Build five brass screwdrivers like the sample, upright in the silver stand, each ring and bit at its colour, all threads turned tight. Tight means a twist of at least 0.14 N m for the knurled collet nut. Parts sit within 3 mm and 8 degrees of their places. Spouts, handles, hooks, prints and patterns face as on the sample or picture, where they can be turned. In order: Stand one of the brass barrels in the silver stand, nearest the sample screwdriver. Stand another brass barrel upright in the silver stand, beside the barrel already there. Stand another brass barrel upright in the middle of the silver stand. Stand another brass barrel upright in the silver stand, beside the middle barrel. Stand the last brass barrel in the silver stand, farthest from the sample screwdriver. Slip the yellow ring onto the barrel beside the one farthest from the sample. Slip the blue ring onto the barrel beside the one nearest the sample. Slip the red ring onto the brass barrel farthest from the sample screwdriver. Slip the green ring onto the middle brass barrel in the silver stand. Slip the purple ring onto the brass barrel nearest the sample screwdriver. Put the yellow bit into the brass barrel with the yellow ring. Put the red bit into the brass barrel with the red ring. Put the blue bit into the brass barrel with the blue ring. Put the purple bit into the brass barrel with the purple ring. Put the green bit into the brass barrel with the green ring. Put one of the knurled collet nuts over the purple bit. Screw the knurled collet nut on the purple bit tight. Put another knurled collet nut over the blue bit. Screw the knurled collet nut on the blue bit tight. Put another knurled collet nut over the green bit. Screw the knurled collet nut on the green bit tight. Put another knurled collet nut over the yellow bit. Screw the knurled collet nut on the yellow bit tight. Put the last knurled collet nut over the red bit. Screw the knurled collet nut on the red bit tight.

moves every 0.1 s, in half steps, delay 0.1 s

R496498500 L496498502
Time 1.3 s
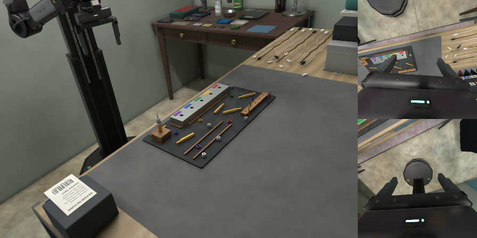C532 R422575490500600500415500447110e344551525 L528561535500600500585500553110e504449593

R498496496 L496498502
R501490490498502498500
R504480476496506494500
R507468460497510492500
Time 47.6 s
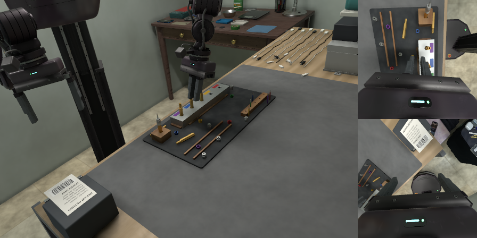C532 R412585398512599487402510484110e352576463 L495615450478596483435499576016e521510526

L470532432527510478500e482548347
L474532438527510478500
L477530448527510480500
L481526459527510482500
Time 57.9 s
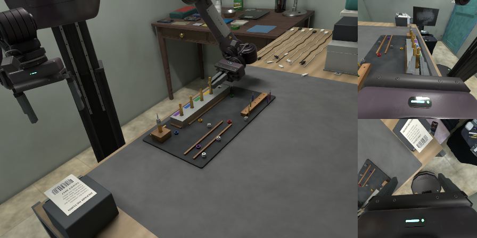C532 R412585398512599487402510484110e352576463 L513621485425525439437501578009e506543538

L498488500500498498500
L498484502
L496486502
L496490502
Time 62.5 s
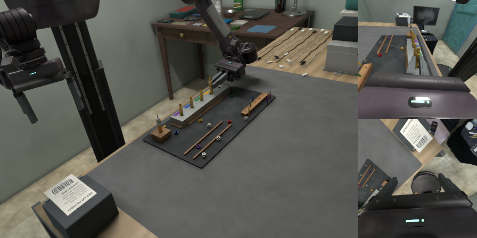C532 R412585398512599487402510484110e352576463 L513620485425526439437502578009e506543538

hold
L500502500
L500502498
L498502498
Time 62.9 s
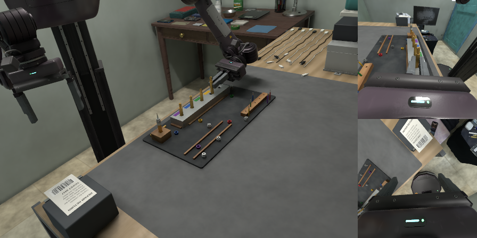C532 R412585398512599487402510484110e352576463 L514620485425526439437502578009e505544538

L494502498
hold
L494502504
L492502503
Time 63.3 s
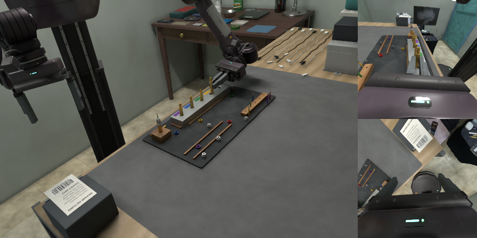C532 R412585398512599487402510484110e352576463 L513620485425526439437502577009e506544537

hold
L494502506
hold
L496502506
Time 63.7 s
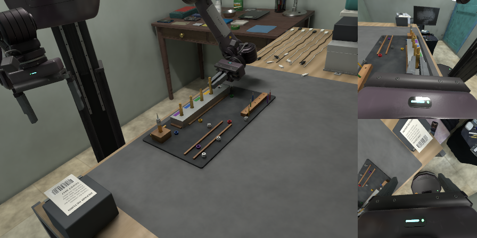C532 R412585398512599487402510484110e352576463 L513620485425526439437502577009e506543537

L498502506
L497502508
L498500502
L498500500
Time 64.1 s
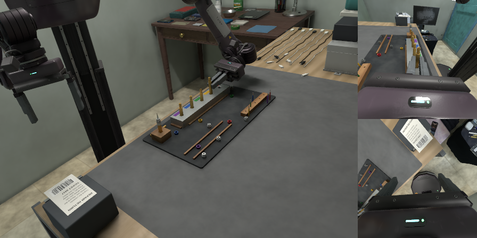C532 R412585398512599487402510484110e352576463 L512621486425526439437502578009e506543538

L498500500500498498500
L498502500
L498504500
hold
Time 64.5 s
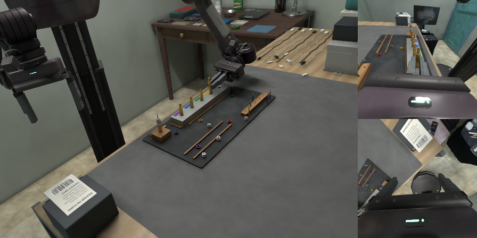C532 R412585398512599487402510484110e352576463 L512621485426526438436502577009e506543538

hold
L498504502
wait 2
L498502502
hold
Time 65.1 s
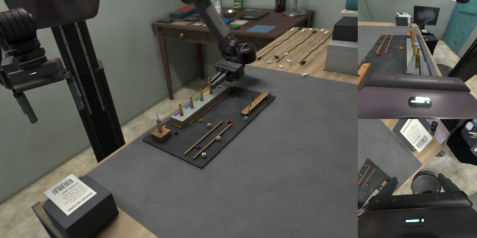C532 R412585398512599487402510484110e352576463 L512621485426526438436502577009e505544538

L498502500
hold
L496502502
hold
L498502504
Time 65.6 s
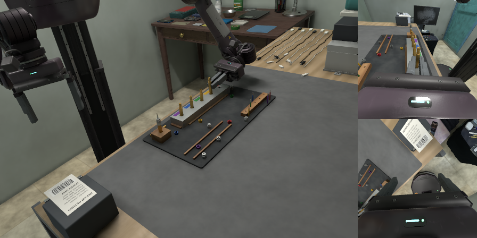C532 R412585398512599487402510484110e352576463 L512621485426526438436502577009e506543538

L498502504502500500500
hold
L500502504
L502502502
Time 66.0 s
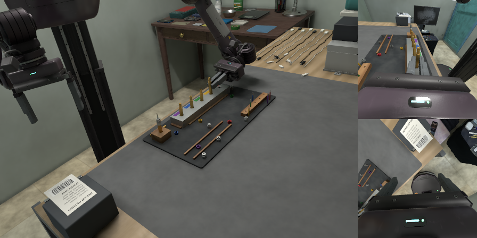C532 R412585398512599487402510484110e352576463 L512621485426526438436502577009e506543538

hold
L500502502
L500502500
L502502498
L500502500
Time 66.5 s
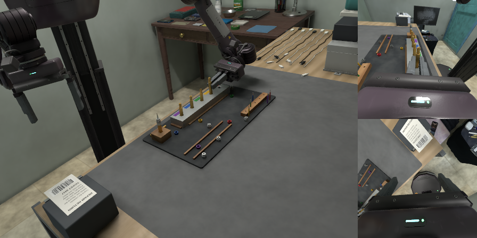C532 R412585398512599487402510484110e352576463 L512621485426526438436501577009e505544538

L498502498
L496502498
L496502500
L494502500
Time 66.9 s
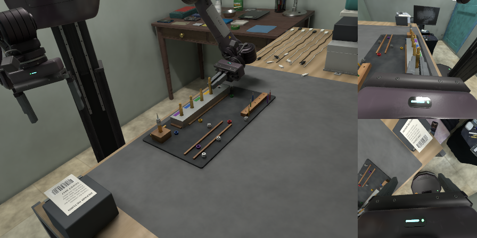C532 R412585398512599487402510484110e352576463 L512621485426527439437501577009e506543538

hold
L492502501
L492502503
hold
